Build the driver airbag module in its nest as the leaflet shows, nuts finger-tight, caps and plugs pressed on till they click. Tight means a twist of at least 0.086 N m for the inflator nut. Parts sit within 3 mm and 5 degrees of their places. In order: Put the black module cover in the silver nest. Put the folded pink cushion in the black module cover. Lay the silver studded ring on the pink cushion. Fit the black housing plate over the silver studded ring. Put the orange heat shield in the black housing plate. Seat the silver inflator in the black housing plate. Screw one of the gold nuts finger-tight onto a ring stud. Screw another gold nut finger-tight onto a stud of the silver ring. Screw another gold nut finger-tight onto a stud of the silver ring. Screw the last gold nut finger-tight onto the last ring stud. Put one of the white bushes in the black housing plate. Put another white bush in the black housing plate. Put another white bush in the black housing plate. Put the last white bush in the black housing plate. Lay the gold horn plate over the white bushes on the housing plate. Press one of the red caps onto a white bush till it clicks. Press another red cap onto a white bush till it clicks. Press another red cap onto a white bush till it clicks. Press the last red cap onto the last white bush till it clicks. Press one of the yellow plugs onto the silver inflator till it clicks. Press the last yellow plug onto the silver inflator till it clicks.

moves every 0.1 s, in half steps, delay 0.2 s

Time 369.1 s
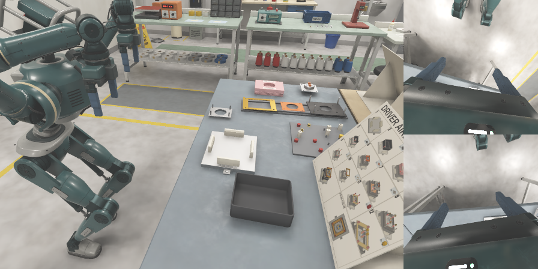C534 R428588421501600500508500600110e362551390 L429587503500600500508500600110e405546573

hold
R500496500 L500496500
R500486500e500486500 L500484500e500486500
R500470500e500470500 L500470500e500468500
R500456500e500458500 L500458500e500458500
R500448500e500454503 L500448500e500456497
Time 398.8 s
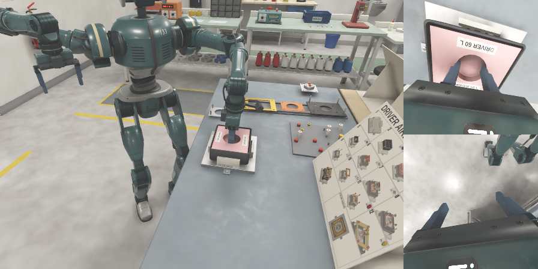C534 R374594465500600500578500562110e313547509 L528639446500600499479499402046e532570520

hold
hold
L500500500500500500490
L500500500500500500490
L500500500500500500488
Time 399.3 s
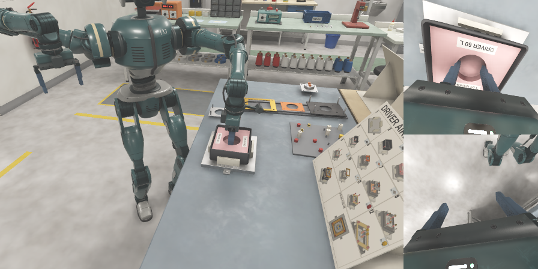C534 R374594465500600500578500562110e313547509 L528640446500600499479499402046e532571520

hold
hold
hold
hold
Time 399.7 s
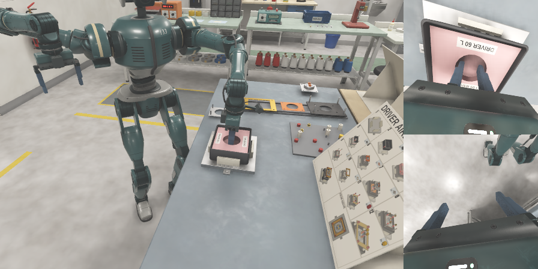C534 R374594465500600500578500562110e313547509 L528640446500600499479499402030e532571520

hold
L500482500500500500496
L500462503500502500500
L500446517500510500500
L498444538500520500500
L496462565498538499500
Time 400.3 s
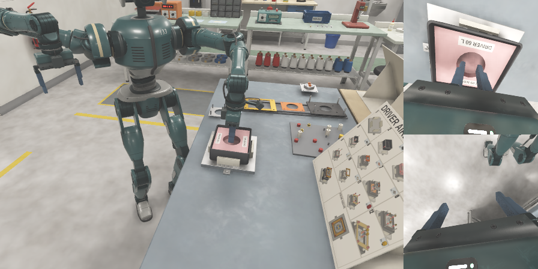C534 R373594465500600500578500562110e313547509 L528635447500600499478499402026e532569521

L493488590500552500500
L492506612500566500500
L493512622500574500500e564488596
L491514631501578498500e559492605
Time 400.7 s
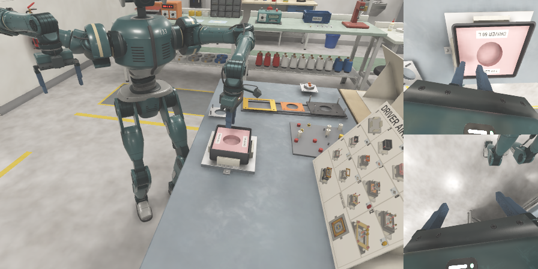C534 R374594465500600500578500562110e313547509 L527629462500600499450499413026e543562532

L490514632501578498500e548498602
L490516632501576498500e541508605
L491516631501576498500e533510606
L494516627501574498500e524514605
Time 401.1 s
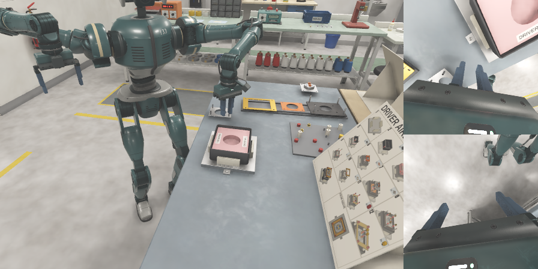C534 R374594465500600500578500562110e313547509 L525632488500600499412499452026e555561553

L493514615503568500500
L494518596503556500500
L496522573503544500500
L499526540503524500500
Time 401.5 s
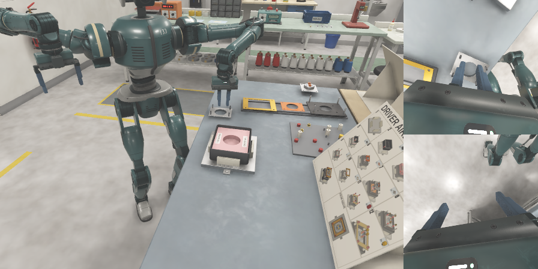C534 R374594465500600500578500562110e313547509 L523635514500600499400500501026e561563575

L499526516500510500500
L500516503500502500500
L500506503
hold
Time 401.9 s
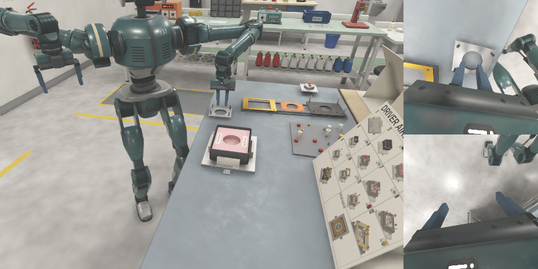C534 R374594465500600500578500562110e313547509 L522640521500600499401500517026e561567583

hold
hold
L498514499
L496528499
L494540501
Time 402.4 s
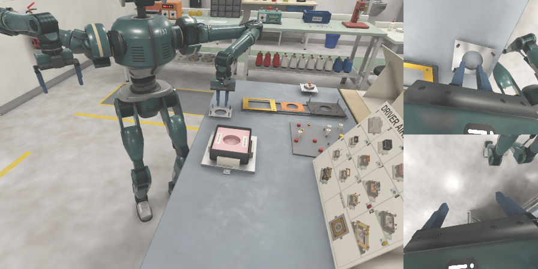C534 R374594465500600500578500562110e313547509 L522640521500600500401500517026e561567584

L495544504
L496538502
L499526502e500502493
L500514500
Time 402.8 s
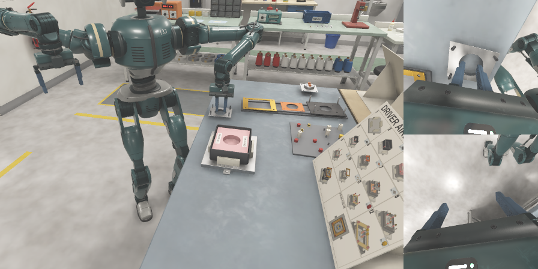C534 R374594465500600500578500562110e313547509 L521648522500600500401500517026e562570581

hold
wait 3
L500500500500500500514
hold
hold
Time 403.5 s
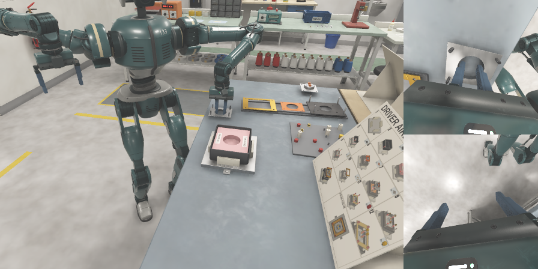C534 R373594465500600500578500562110e313547509 L521651522500600500401500517026e562570580

hold
hold
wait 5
L500482500
L500462500500502500500
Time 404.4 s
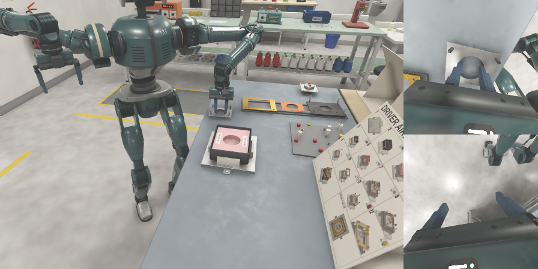C534 R374594465500600500578500562110e313547509 L521651522500600500401500517036e562570580

L500436497500504500500
L500424490500508500500
L499432467500524500500
L497454442500542500500
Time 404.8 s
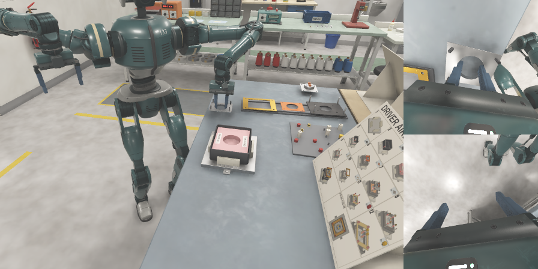C534 R374594465500600500578500562110e313547508 L521642521500600500402500518036e561568582

L496472414500562500500e490472417
L496482397498576499500
L494488386498584499500
L494490383498586499500
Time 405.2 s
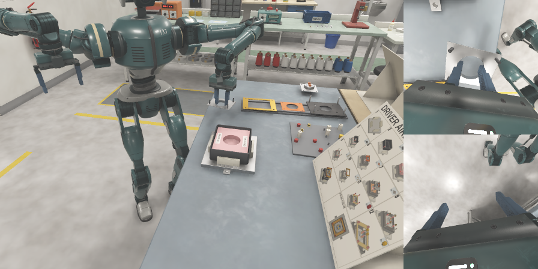C534 R374594465500600500578500562110e313547509 L521633508500600500414500551036e560563573

L496488380497588500500
L495488384497586500500
L495490399497576500500
L496492414498564499500
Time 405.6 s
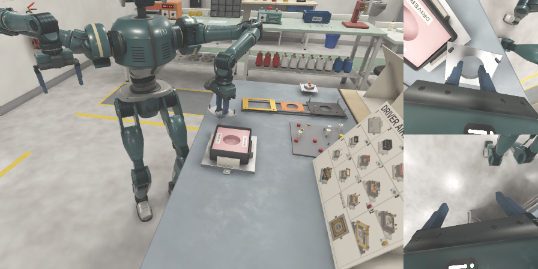C534 R374594465500600500578500562110e313547509 L520631483499600499459500591036e555562552

L500494441498544499500
L501496464497528500500
L501498484e492496490
hold
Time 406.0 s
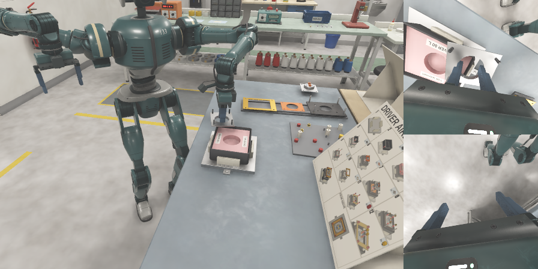C534 R373594465500600500578500562110e313547509 L519629467499600499499501600036e548563538

L500498500498500499500
hold
hold
hold
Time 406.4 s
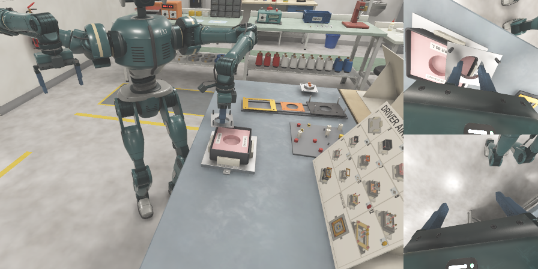C534 R374594465500600500578500562110e313547509 L519629466498600498503502600036e547563537

B501500499
B502502498
B502503497
B503505495
B504506494
